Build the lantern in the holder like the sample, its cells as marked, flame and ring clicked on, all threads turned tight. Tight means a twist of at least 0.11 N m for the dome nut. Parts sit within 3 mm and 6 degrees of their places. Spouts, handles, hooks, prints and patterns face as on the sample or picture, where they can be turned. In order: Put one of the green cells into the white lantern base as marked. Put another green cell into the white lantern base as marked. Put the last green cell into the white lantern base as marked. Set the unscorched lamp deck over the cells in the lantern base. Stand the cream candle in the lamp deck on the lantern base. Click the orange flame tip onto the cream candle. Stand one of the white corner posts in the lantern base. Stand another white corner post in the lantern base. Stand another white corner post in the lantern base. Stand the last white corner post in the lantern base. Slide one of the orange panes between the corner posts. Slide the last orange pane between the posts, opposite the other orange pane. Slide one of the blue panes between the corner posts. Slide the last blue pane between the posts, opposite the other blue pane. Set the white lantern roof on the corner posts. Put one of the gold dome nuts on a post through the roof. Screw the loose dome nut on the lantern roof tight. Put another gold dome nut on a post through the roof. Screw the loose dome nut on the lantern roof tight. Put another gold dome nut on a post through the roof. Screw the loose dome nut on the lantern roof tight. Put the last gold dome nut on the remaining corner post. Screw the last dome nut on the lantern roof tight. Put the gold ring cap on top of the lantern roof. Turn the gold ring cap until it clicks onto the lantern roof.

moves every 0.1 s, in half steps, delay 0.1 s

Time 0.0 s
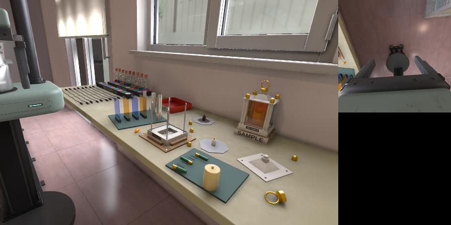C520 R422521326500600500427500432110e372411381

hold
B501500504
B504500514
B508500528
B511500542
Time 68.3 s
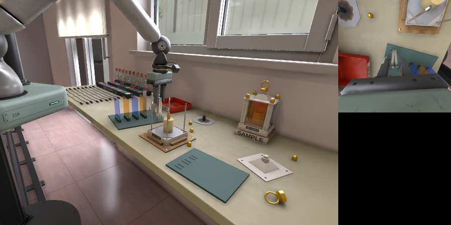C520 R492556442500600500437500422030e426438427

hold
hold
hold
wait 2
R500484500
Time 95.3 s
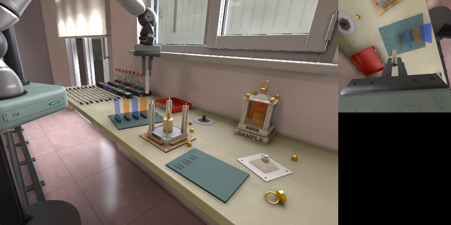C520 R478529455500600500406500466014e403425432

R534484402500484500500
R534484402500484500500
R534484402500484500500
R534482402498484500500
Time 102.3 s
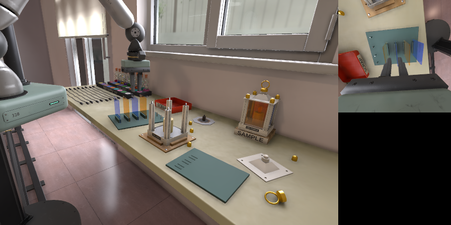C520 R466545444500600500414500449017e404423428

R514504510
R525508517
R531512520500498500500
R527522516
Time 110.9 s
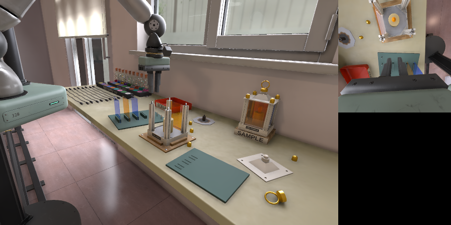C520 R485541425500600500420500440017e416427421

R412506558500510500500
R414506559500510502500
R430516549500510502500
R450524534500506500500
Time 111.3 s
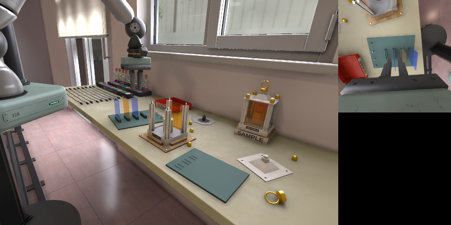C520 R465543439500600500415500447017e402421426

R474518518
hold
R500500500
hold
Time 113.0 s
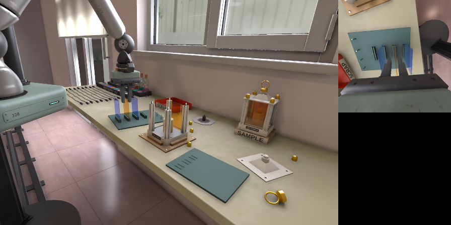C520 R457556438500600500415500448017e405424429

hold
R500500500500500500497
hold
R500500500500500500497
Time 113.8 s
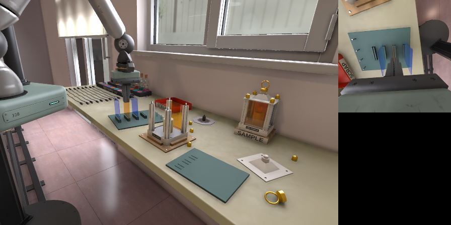C520 R457556438500600500415500448001e405424429

hold
R500482500
R500460500
R500430500
R502410498
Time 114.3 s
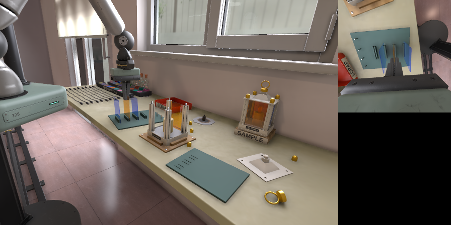C520 R457552438500600500415500448001e402422428

R510408488
R522420474500496502500
R542440453500494502500
R555456435500492500500
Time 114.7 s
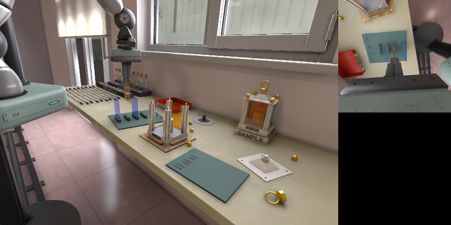C520 R459533436500600500415500447001e393414419

R564466426500490500500
R565468421500488500500e528508488
R567470421498490500500
R565470423498490500500
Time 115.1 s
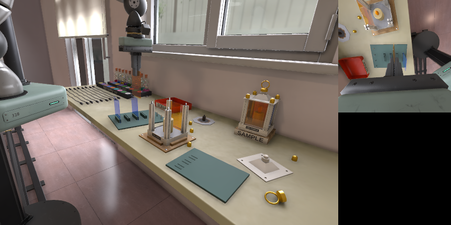C520 R473524420500600500419500441001e398415414

R567470421500490500500
R565472421500490498500
R562478428500490498500
R553490437500490500500
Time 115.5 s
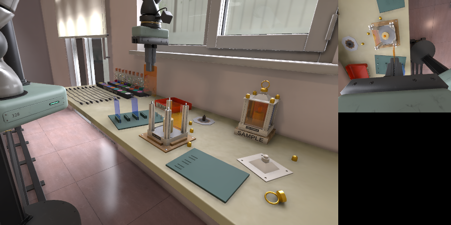C520 R489517401500600500425500434001e409419409

R535516460
R514534484
R502526498
hold
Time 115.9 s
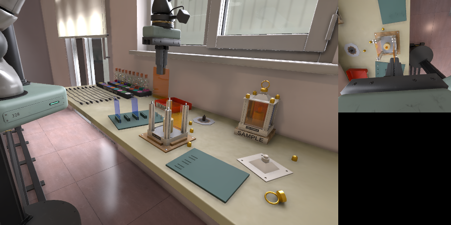C520 R495520393500600500427500431001e415422408

hold
hold
R500508500
R500514500
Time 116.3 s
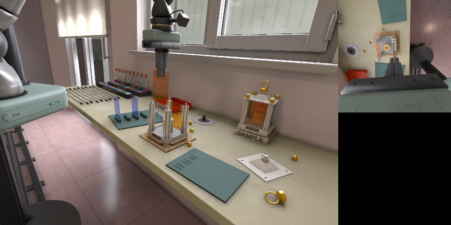C520 R495521393500600500427500431001e415422408

R500520500
R498522500
R500518500
R500510500
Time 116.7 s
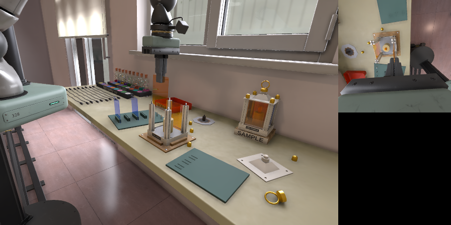C520 R495525393500600500427500432001e417423409

R500504500
hold
hold
R500514500
R500530500
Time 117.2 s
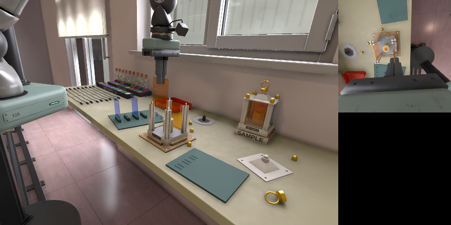C520 R495526393500600500427500432001e417424409

R500552500
R500568500
R500576500
R500570500
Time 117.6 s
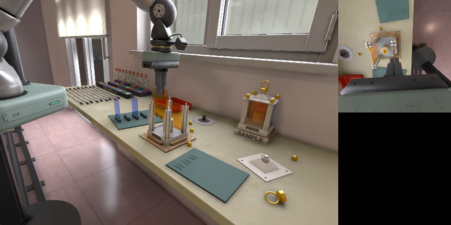C520 R495539393500600500427500431001e424429410

R498554502
R500536500
R500520500
R500510500
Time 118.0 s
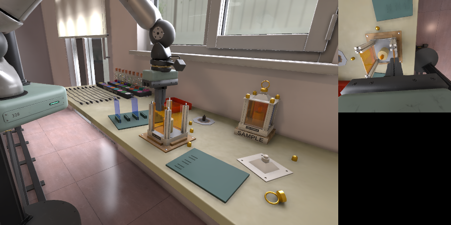C520 R495549394500600500427500431001e428432410

hold
hold
R500500500
hold
R500500500500500500513
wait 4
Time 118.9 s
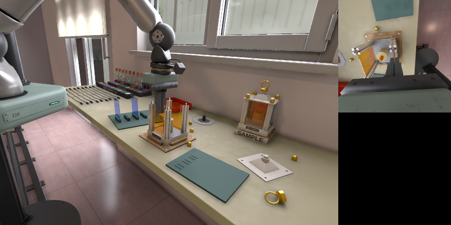C520 R495551393500600500427500432001e428433410

hold
hold
hold
R500478500e489492508
R498456502
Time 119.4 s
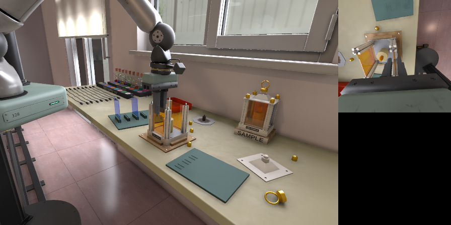C520 R495549393500600500427500432014e427432411

R491446520500502500500
R482452541500504500503
R470472567500508500500
R458496585500510500500
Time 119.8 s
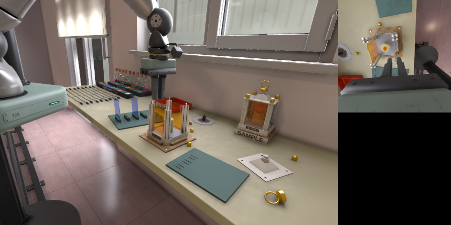C520 R491539402500600500425500434017e419427414

R455506594500510500500
R454506596500512500500
R456506596500512500500
R456506596500512502500
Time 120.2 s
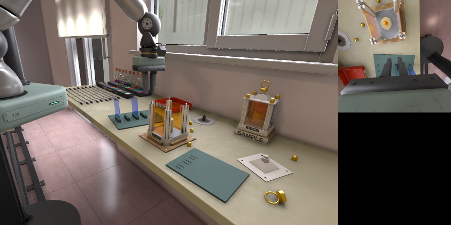C520 R482540420501600500420500440017e413425421

R455506594500512502500
R455508592500510500500
R463518576500508500500
R474524554500506500500
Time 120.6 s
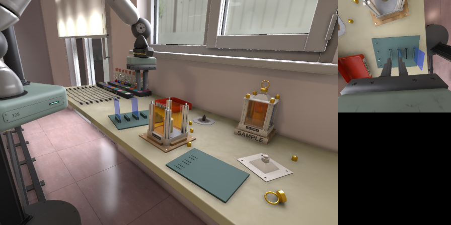C520 R472543442500600499415500447017e405425431

R488518528
R495506509
hold
hold
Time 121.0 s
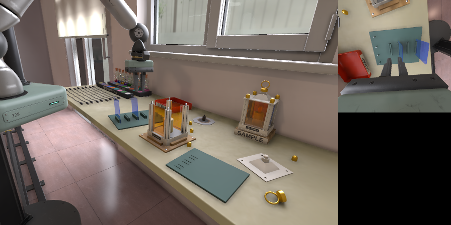C520 R470545446500600499414500448017e404426433

R491504495
R482510491
R478520489
R482530489
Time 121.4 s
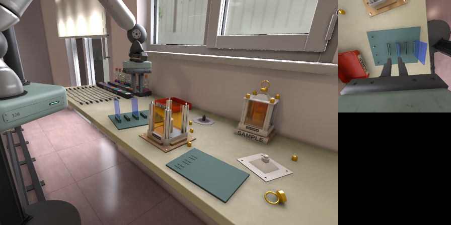C520 R467548445500600500414500448017e404425433

R489536492
R496536499e516516514
R500530500e514516514
R500518500e509510507
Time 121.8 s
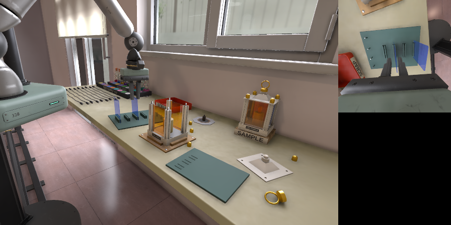C520 R465555444500600500414500448017e406427434

R500508498e504504501
Re502502500
hold
R500498500500500500497
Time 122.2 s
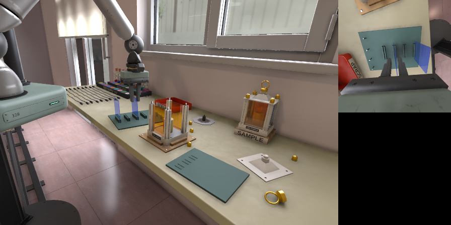C520 R465556443500600500414500448017e407429435

hold
R500500502500500500497
hold
R500500500500500500497
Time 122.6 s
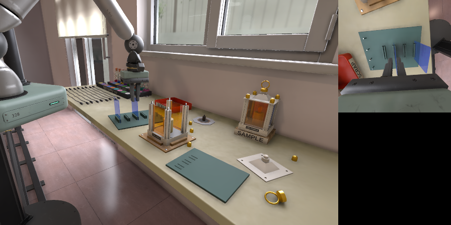C520 R465556444500600500414500448011e407428435

hold
R500500500500500500497
hold
hold
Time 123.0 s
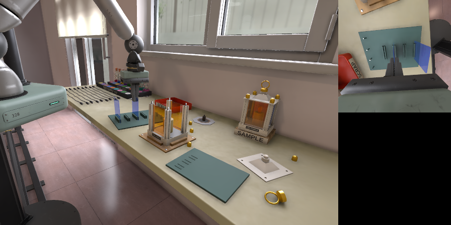C520 R465556444500600500414500448001e407428435

hold
R500478500
R502454498500496500500
R510440486500480500500
R522436472500462500500
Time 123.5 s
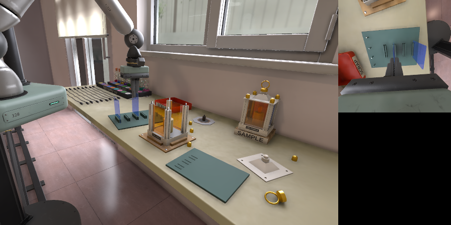C520 R466548442500600500418500443001e404424431

R536442458500442500500
R543450451500428500500
R547456447500422502500
R546456445500422500500
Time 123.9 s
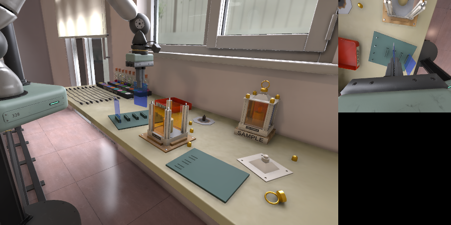C520 R474537434500600500450500414001e405421423

R547458447500422500500
R545456447500420500500e515496463
R547456447500420500500
R547456447500422500500
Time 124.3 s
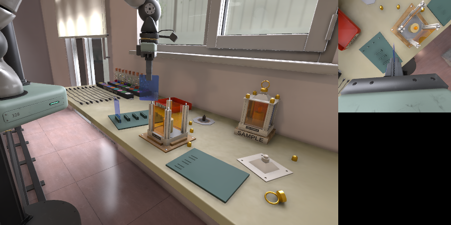C520 R485526420500600500515500401001e409419411

R546458445500422500500
R543462449500424500500
R531486463500444500500
R519510477500466500500
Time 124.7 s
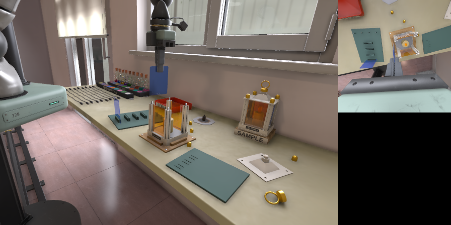C520 R494519410500600500560500420001e412420405

R509512491500484498500
R502506498
hold
hold
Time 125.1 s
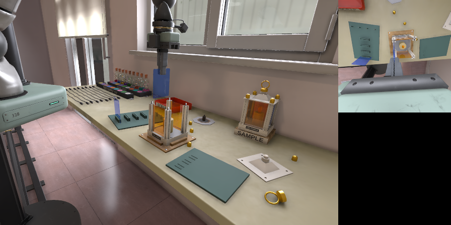C520 R495521408500600500568500427001e415421403

R500506500
R500514500
R500520500
R500522500
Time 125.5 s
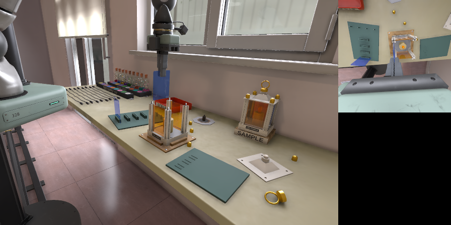C520 R495524408500600500568500427001e416422403

R500516500
R500510500
R500506500
hold
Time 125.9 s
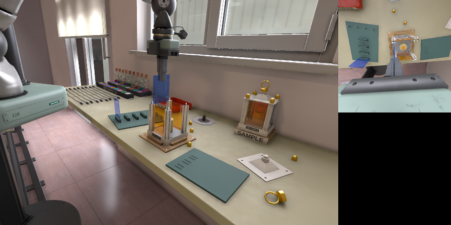C520 R495526408501600500568500427001e417422403

hold
hold
R500512500
R500528500
R500552500
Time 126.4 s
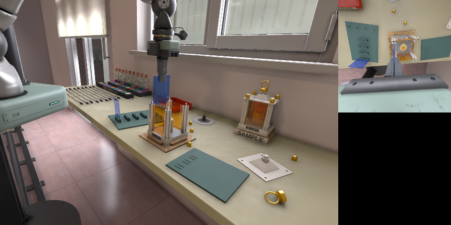C520 R495527408501600500568500427001e417423403

R500570500
R500574500e534528513
R500570502
R500554502
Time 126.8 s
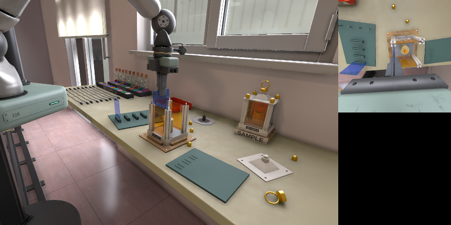C520 R495543408500600500568500427001e425429406

R500536498
R498520500500500500500
R500512500
R500504500
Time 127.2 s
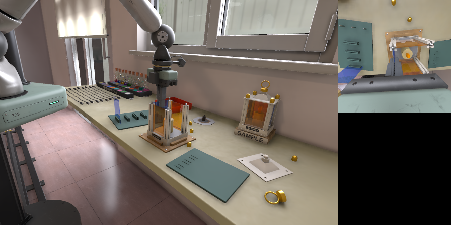C520 R495550408500600500568500427001e428431406

R500500500
hold
hold
R500500500500500500513
hold
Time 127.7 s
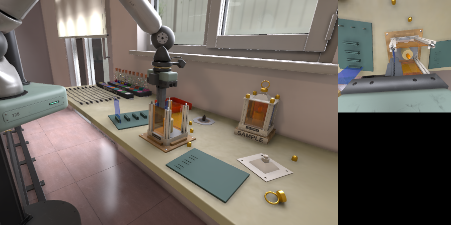C520 R495551408500600500568500427001e428431406

hold
hold
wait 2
R500476500
R496454503500496500503
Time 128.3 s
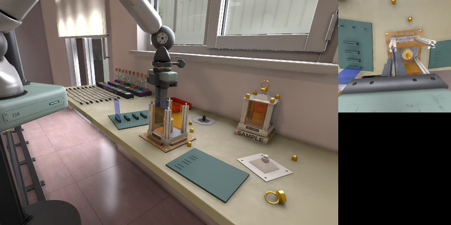C520 R495551408500600500568500427014e428431406

R476450518500478500500
R455462535500456500500
R436476546500438500500
R425488554500426500500
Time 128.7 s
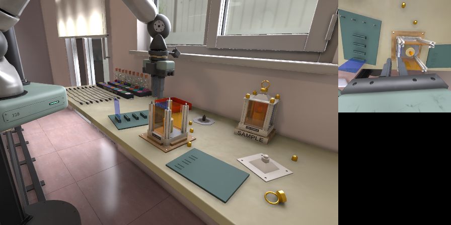C520 R490541412500600500580500440017e420425405

R422494558498422500500
R420494561498422502500
R420494559500422502500
R421496556500422500500
